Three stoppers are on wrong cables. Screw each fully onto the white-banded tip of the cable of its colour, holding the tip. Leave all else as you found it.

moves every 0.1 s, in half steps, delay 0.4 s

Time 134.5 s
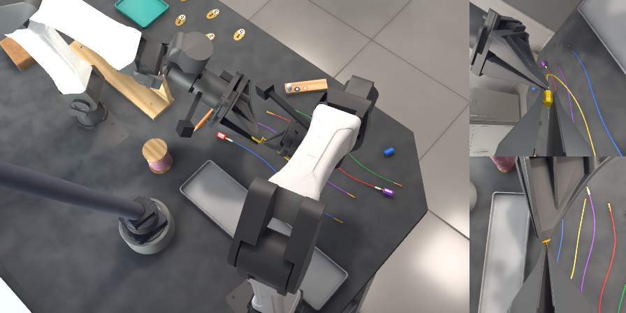C563 R492733378450582529551501586002 L489733377582538456452586484010

L498502500607550443500
L498502502609550442500
L498502502607550445500
L498502502609550442500
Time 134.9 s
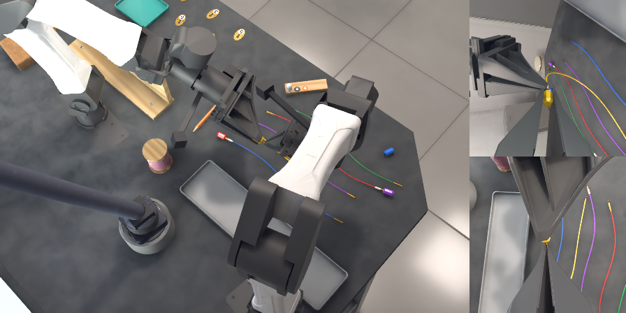C563 R492733377450582529551501586002 L489733377582537456484588544010

L500502502607548445500
L500502502607548443500
L500502500607550445500
L500502500609550442500
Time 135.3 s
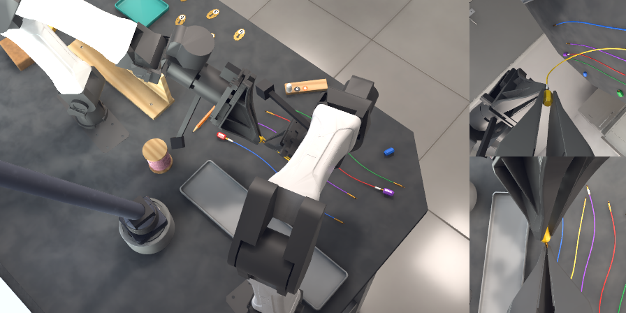C563 R492733377450582529551501586002 L489733377582537456532535588010

L500500500607550443500
L500500502609552442500
L500500500607552445500
L500500500609552442500
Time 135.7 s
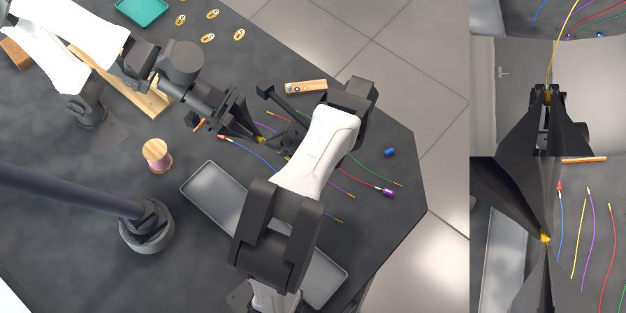C563 R492733377450582529551501586002 L489734378582538457557458571010

L500500500609550442500
L500500500601548445500
L500500500568532463500
L498502496533516482500
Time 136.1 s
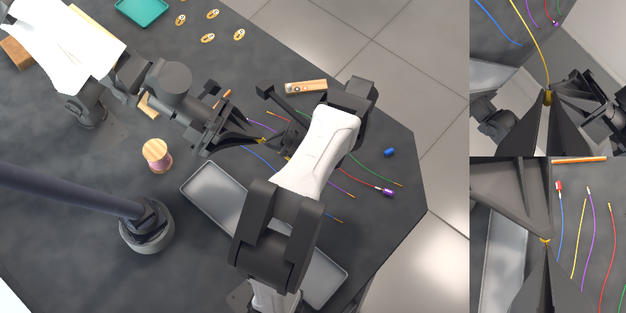C563 R492733377450582529551501586002 L489734378581538456544410503010

hold
hold
L500502500502502500509
hold
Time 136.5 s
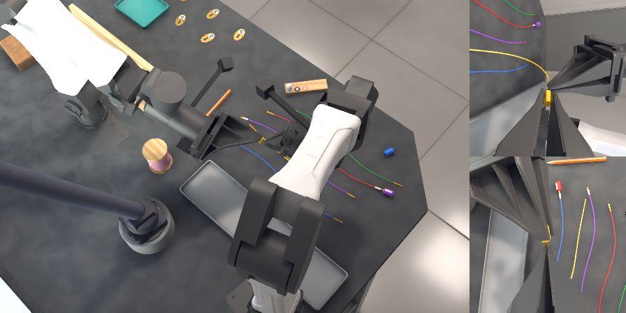C563 R492733378450582529551501586002 L490733378582537456516412455010

hold
hold
L498502498494498504516
L498504498461484522500
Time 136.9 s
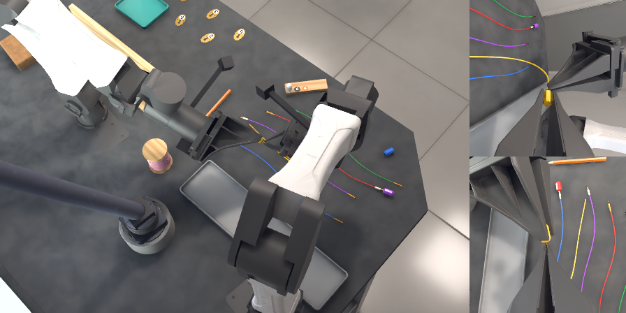C563 R492733378450582529551501586002 L490733378582537456515413453019

L498504500424466542500
L500502500401454553500
L498502498395450557500
L498502496393450557500
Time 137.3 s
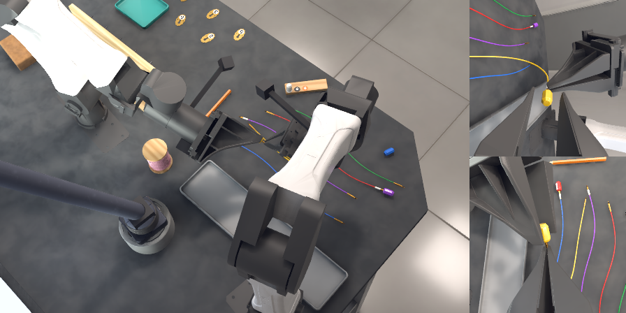C563 R492733378450582529551501586002 L489734378582537456517412456035

L498500496393450557500
L498500498393452557500
L498498498393452557500
L498498498391450560500
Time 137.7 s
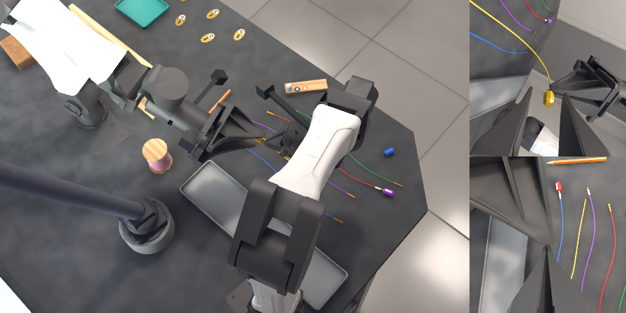C563 R492733378450582529551501586002 L489734378582537456550417523035

L498498498391450558500
L500498498391450560500
L500498498391452558500
L500496500391452558500
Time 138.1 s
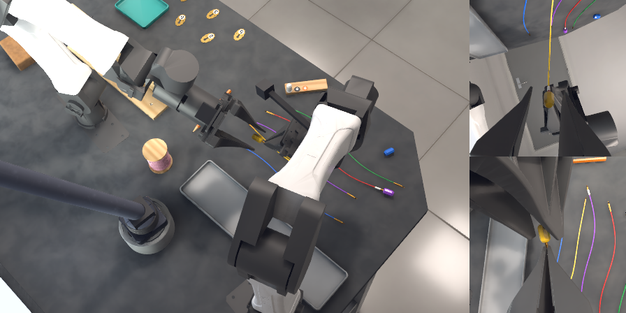C563 R492733378450582529551501586002 L489734377582537456554476581035

L500496500391452558500
L502496500391450558500
L502496500391450558500
L502496500391450558500
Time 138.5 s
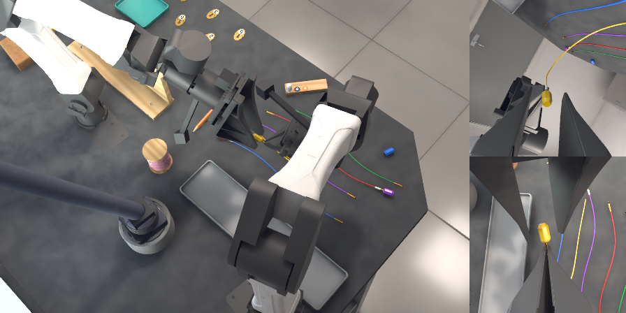C563 R492733378450582529551501586002 L489734377582537456520553583035

L502498500399454553474
L502498502432470535500
L500498502467486516500
L500500500490496504497
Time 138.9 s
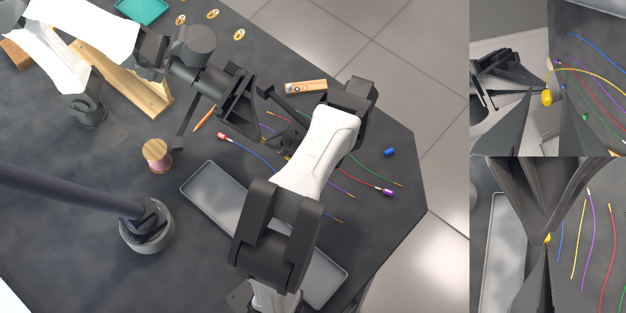C563 R492733378450582529551501586002 L489733377582538457471592526035

hold
L500500500500500500497
L500500500506504496500
L500500498539518478500
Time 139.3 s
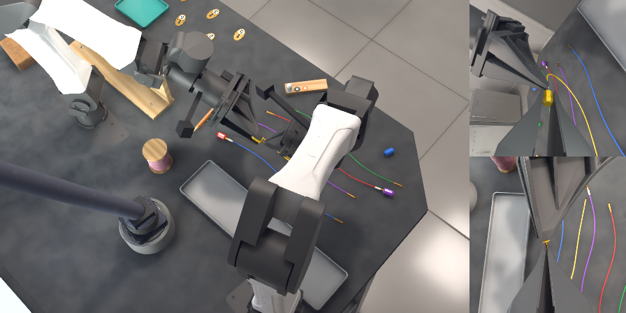C563 R492733378450581529551501586002 L489733378582538456452586484011

L498500498576536460500
L498502498600546449500
L498502498605548445500
L500502500607548443500
